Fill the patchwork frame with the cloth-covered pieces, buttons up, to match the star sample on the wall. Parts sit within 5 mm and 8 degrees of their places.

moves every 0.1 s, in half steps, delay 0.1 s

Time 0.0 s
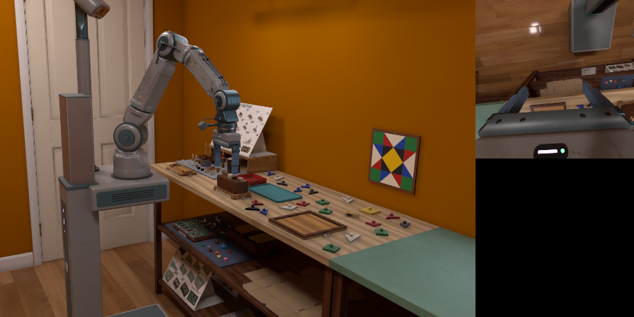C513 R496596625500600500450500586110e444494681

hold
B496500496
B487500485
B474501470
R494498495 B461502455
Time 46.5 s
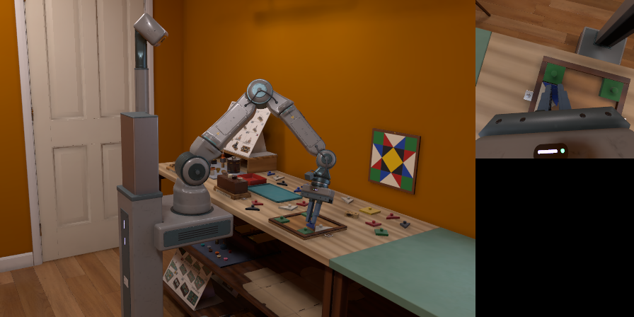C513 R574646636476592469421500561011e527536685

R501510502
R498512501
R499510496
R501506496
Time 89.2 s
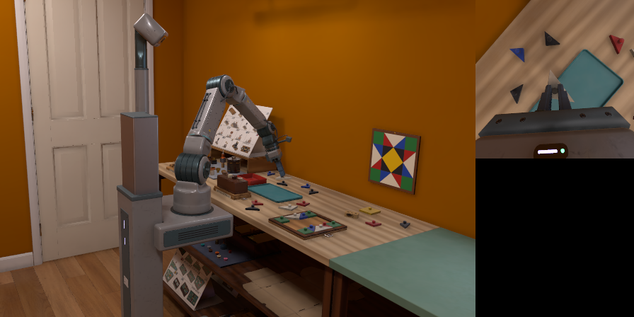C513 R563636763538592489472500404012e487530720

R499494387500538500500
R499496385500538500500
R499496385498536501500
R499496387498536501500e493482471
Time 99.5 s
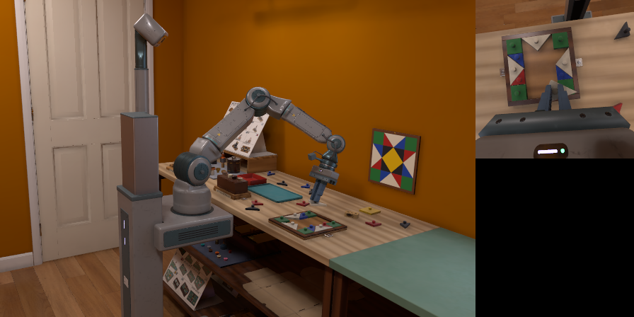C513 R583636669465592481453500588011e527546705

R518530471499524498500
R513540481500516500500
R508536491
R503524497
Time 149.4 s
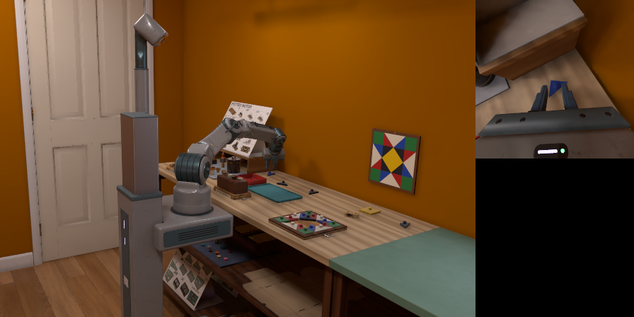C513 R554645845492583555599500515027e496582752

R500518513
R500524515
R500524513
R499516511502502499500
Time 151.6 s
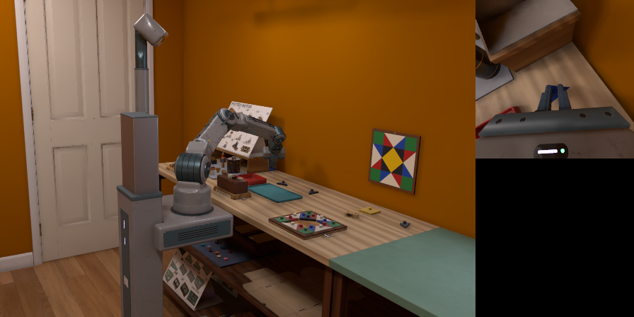C513 R554640831496582557600500508011e487567749

R505484388498516501500e461422468
R505486388498516501500e467430466
R505486388498518501500e472436464
R505488388498518501500e476440463
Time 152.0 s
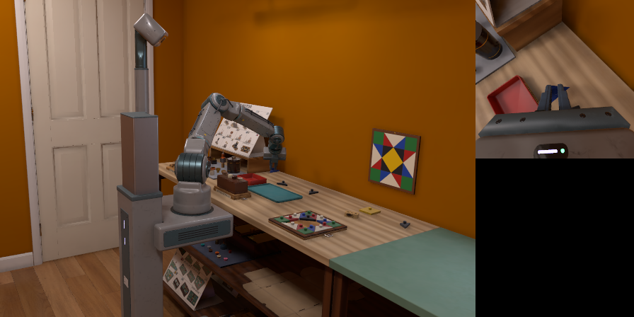C513 R555637807503582557600500495011e480551742

R505490388498518501500e482444462
R506492389498518501500e486450460
R505494388500518500500e490454459
R507492387499518498500e493456458
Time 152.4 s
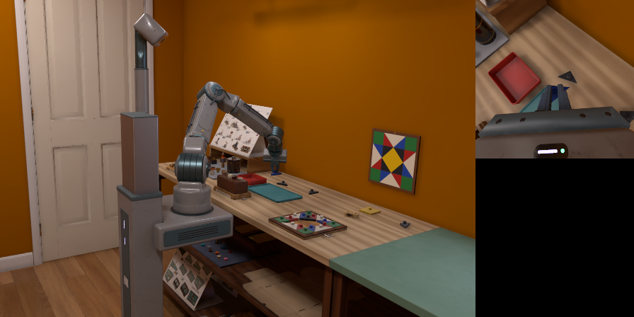C513 R555636787509582556599500484011e477542736

R507494387498518501500e496458459
R507494387498518501500e500462458
R505496388498518501500e502466458
R505496388500518500500e504468459
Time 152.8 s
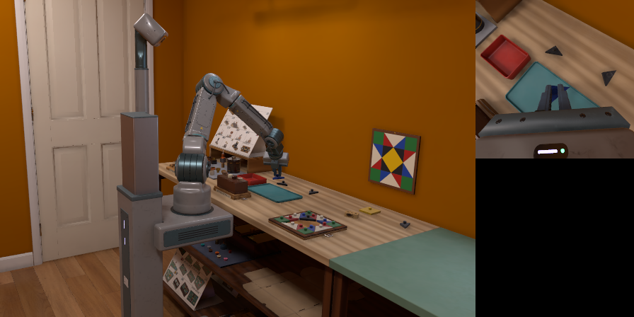C513 R556634760517582554595500469011e476531724

R505498388500518500500e507472460
R507498387498518501500e511474461
R505498388498518501500e513476460
R505498388500516500500e516478462
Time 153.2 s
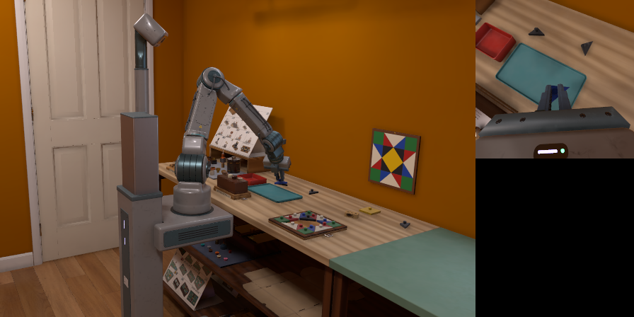C513 R557634736524582551590500457011e479526716

R505500388500516500500e519482465
R505500386498518501500e521484466
R503502386498518501500e524488468
R504502388500518500500e531492470
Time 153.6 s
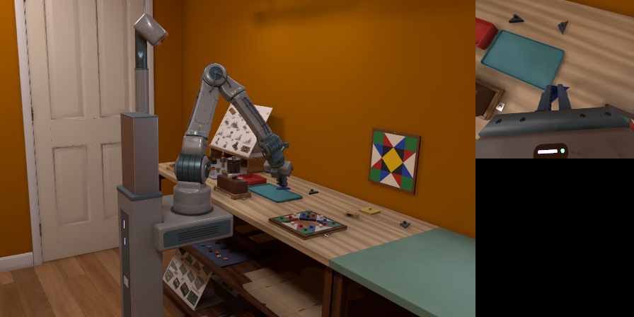C513 R557634712531582547584500446011e483522708

R505504388500518500500e536496472
R505504388498518501500e542500475
R505506388498518501500e549504477
R505508388500518500500e556508477
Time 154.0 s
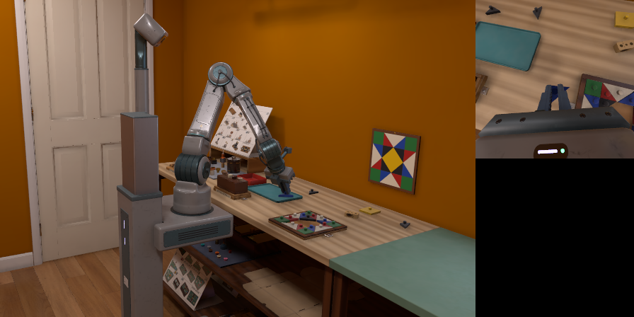C513 R558635688537582543576500435011e492522702

R503510386500518500500e563514473
R504512388500516500500e568518471
R503516394498512501500e576522467
R503522407498508501500e577528466
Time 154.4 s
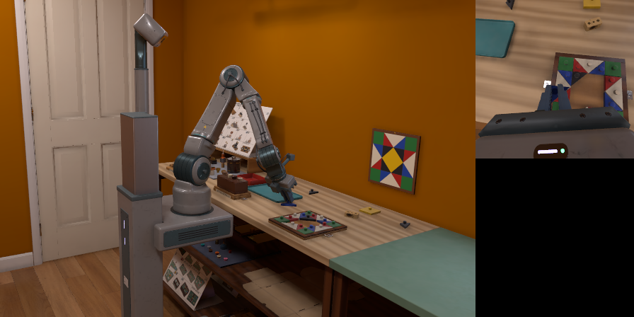C513 R559637664541582539568500427011e507525696

R502528432500506500500
R500536458
R500532481
R501522496
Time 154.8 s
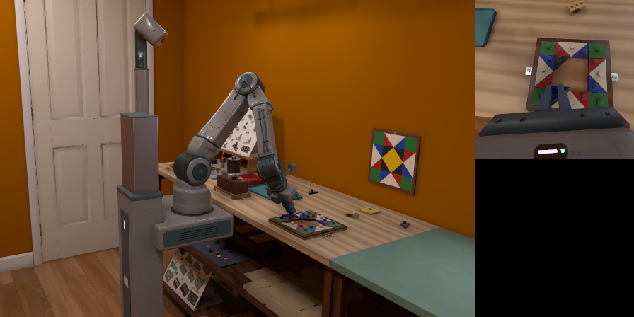C513 R559643654542582538567500425011e518530691

R500510500
R498504501
R500502500
hold
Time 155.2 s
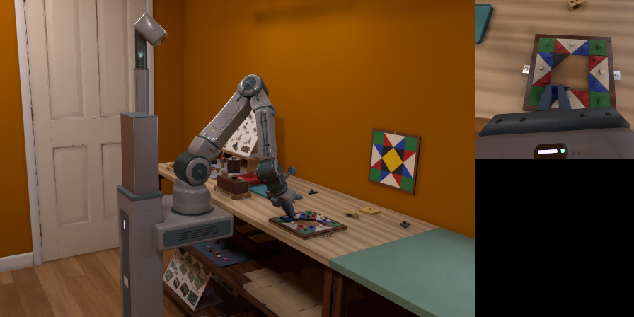C513 R559645654542582538567500425011e521533691

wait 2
R500502500
R502508499
R502512499
R500512500
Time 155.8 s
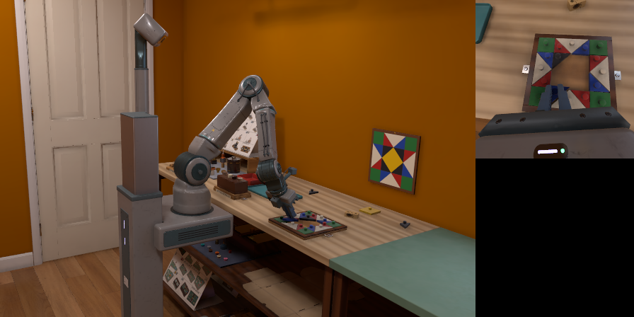C513 R559647654542582538566500425011e523534691

R496508499
R494506500
R496504499
R496504499
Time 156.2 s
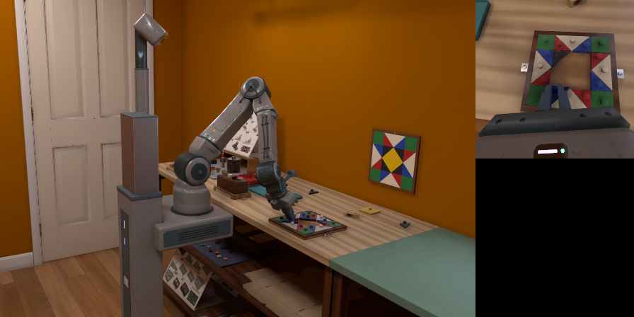C513 R558648654542582538567500425011e524535690

R498504499
R498506501
hold
R500502500
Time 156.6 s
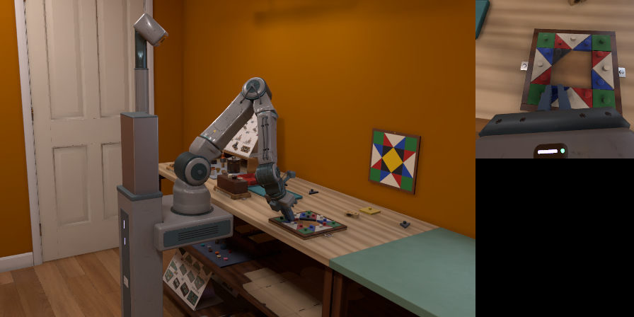C513 R558649654542582538566500425011e525535690

hold
hold
R500500500500500500510
R500500500500500500508
hold
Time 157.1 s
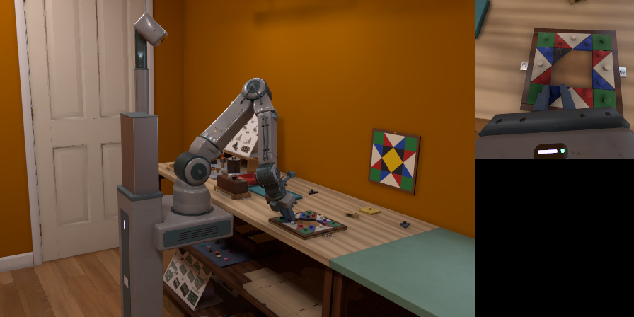C513 R558649654542582538566500425019e525535690

hold
R500494500
R500484500
R508470500
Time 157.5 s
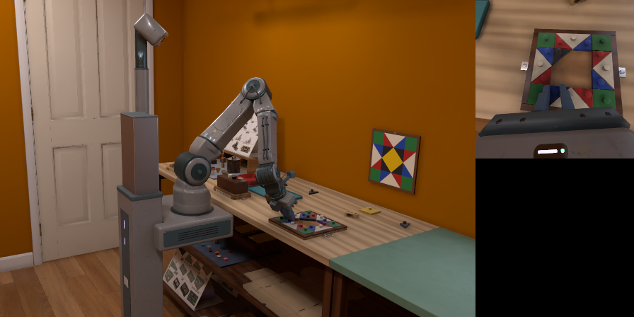C513 R558649654542582538566500425019e524535690

R521460502500502500500e466478510
R547458504500506500500e470486519
R579464505500512500500e486498523
R604472504500516500508e505512524
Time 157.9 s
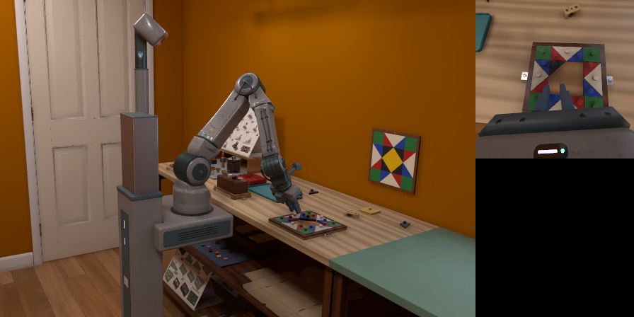C513 R568640654544582536563500422019e518531693

R612480505500518500500e518522524
R615484507500520500500e524528524
R617488506499520498500e530534522
R617492506499520498500e535540519
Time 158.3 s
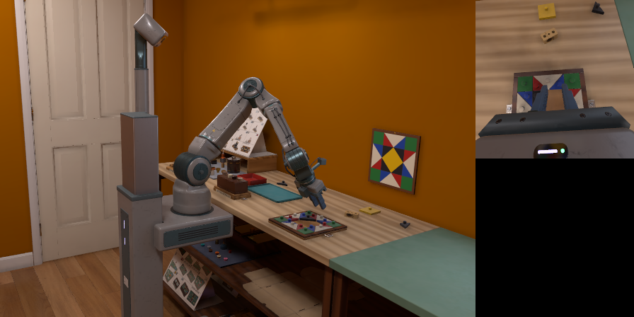C513 R592636655548583529552500415027e523537698

R617494506499520498500e538544516
R617496506500520500500e541548512
R616500504500520500500e544552507
R616504504499520498500e547556502
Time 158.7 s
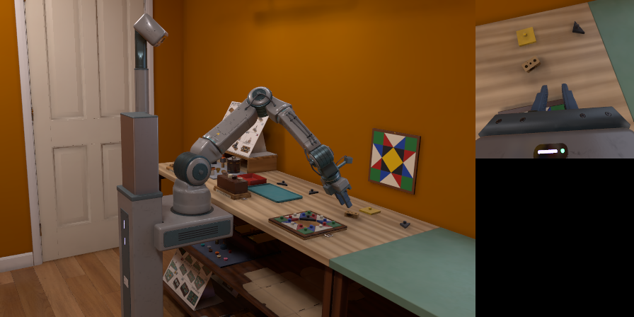C513 R617635657551583522539501408027e532547701

R616504504499520498500e548560498
R616506504499520498500e548564494
R616510504499520498500e549570489
R614514503499520498500e550574480
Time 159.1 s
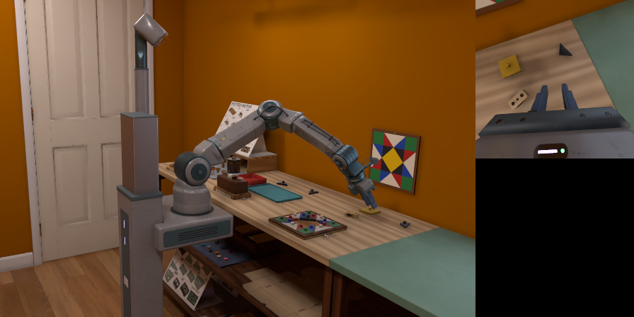C513 R638636658554583516528500404027e539557700

R611518502499520498500e551582474
R597524502499516498500
R578532503499510498500
R552532501501506498500
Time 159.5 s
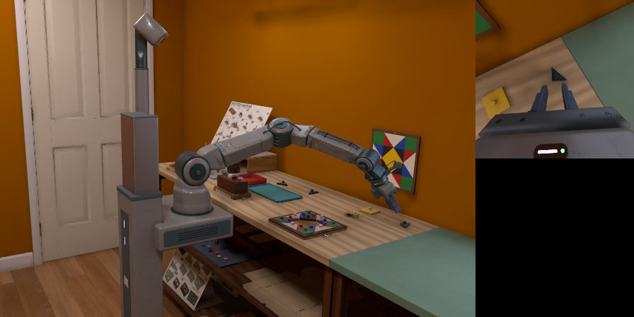C513 R662641659555583508515500401027e552577693

R524528497
R507518496
hold
hold
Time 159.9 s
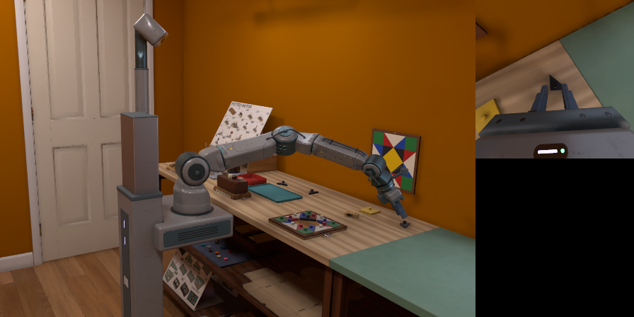C513 R665645658556582508514500401027e553581690

R500500500
hold
R504506501
R509514501
R515522502
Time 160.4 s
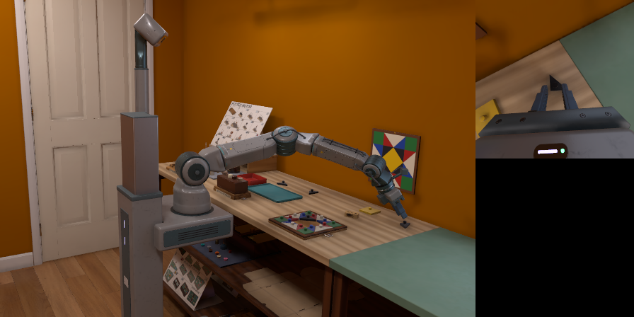C513 R666646659556582508514500401027e554583690

R517524501
R515520500
R509514501
R505506503
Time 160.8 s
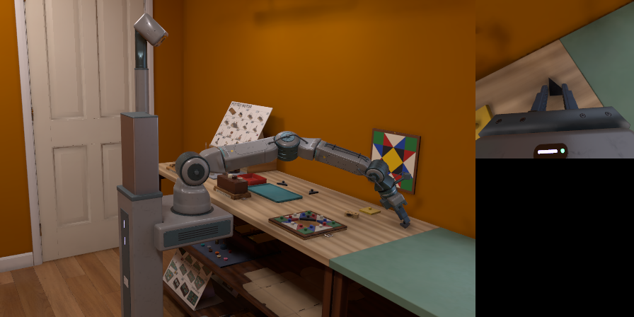C513 R669650659556582508514500401027e556587687

R502504499
hold
R500500500
R501500502500498500472
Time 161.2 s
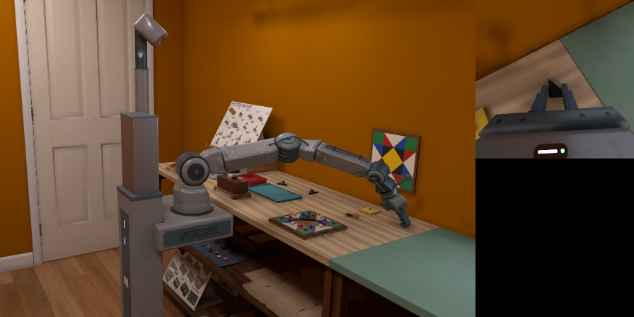C513 R670651659556582508514500401027e556587687

hold
R499500498
hold
R500500500
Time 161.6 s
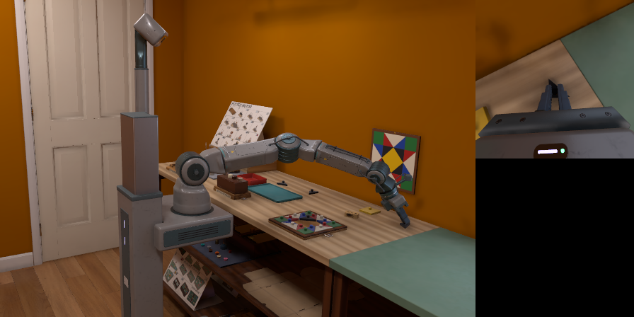C513 R670651659556582508515500401011e556587686

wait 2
R500488500
R498476501
R485462498500494500500
R470456497500488500500e490460514
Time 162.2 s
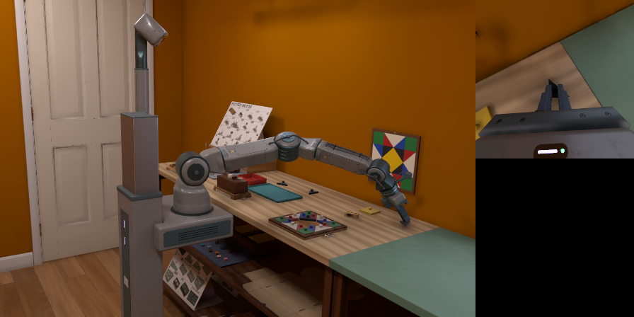C513 R669647659556582509516500401011e555584687

R455458495500476500500
R446468495500466500500
R441476493501462502500
R437480492501460502500
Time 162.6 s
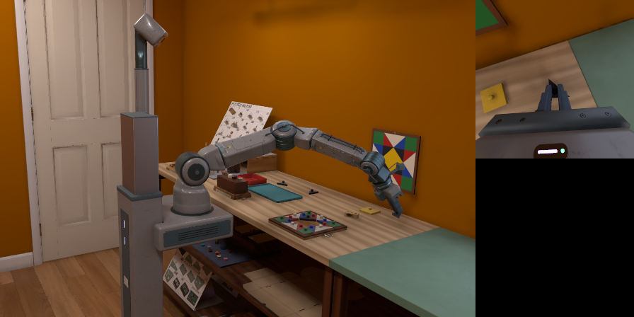C513 R658639658553582521537500407011e551573688

R436484495501460502500
R435486493500460500500e490466486
R435488493500460500500e490472488
R435490493501460502500
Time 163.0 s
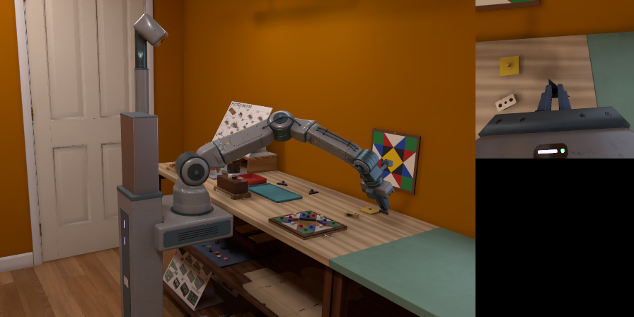C513 R646637657546582533559499419011e549566686

R433492493501458502500
R433492491501458502500
R432492489500460500500
R432494489500460500500
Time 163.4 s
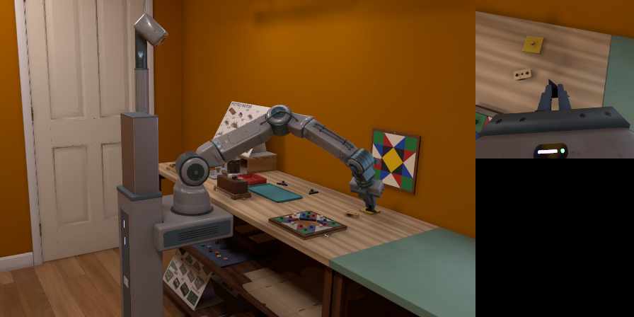C513 R630634655533582547582499443011e546559681

R432496489501460502500e496490487
R432498489499460502500
R432498489499458502500
R432498489501458502500
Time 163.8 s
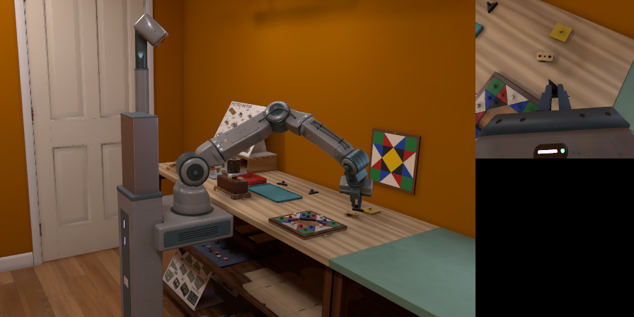C513 R617634653520583553594499466011e545557680

R433500487501460502500
R431502487500460500500
R431500486500460500500e497492497
R431500487501460502500e498496501
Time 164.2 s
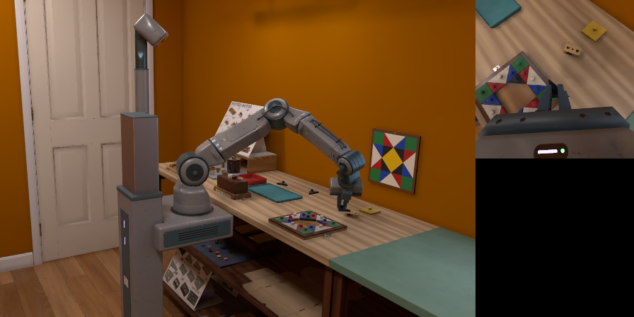C513 R601634651502582557600499499011e544553677

R431504487499460502500
R431506487498460501500
R433508487500460500500
R433510487501460502500
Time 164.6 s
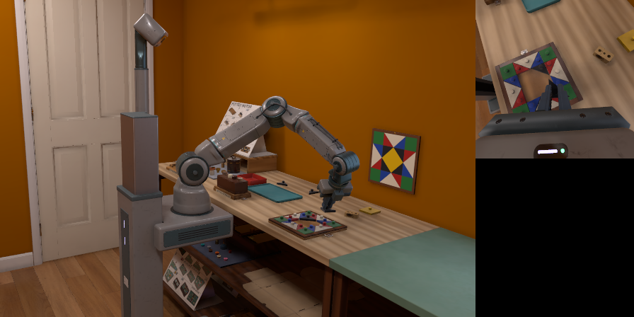C513 R586635648485583554596499528011e542551677

R432514483501460502500
R433520485500464500500e497498509
R446532487498476501500
R462540493499486502500
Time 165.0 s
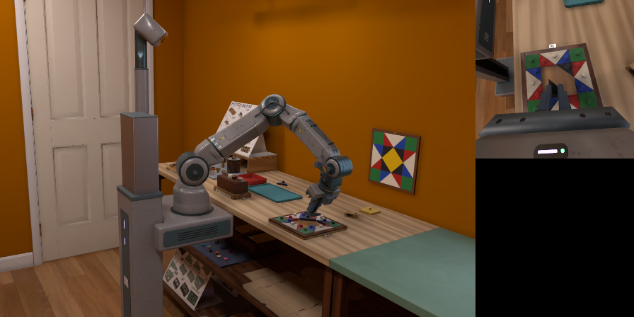C513 R573640645472583549586499550011e541550678

R482536497
R495524497
R500512500
R500506500
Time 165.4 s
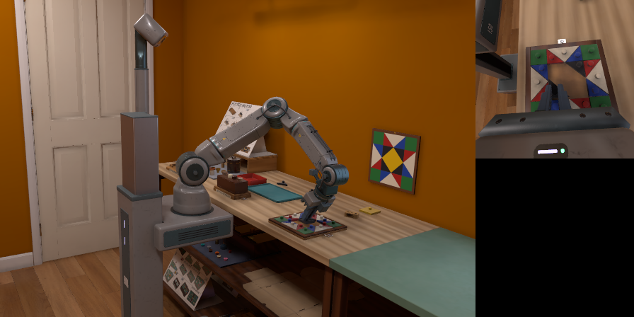C513 R571645645470582548585500553011e543552678

hold
hold
R500500500
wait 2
R500504500500502500500
R502508499500506500500
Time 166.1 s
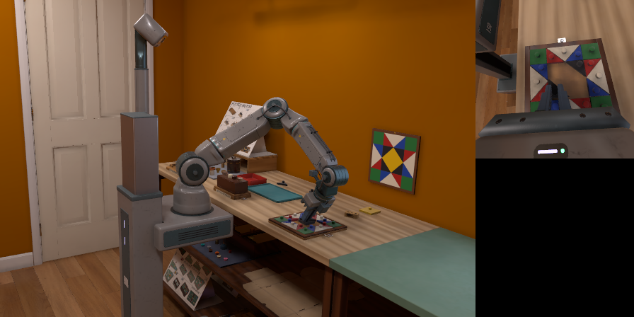C513 R571646645470582548585500552011e543553678

R502510499
R499510498
R499508496
R498506494
